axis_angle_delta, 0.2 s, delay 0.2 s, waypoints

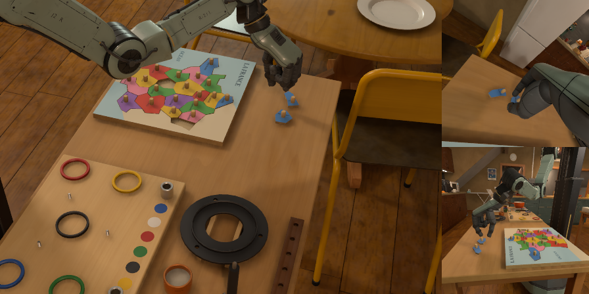R 556 478 73, -1 -1 -100, 97 -26 -1, 9, tips 20 37 149, 21 76 150, 8 53 89, -14 49 80. Base. Camera 715 -782 1019, -17 71 -68, 96 27 4

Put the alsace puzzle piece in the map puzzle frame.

position: 3.7 1.5 -1.4; rotation: 0.19 -0.14 -0.97 3.9; gripper: 0.8; thumb: 0.0 0.0 0.0; index: 0.0 0.0 0.0; middle: 0.0 0.0 0.0; ring: 0.0 0.0 0.0
base: 0.0 0.0 0.0
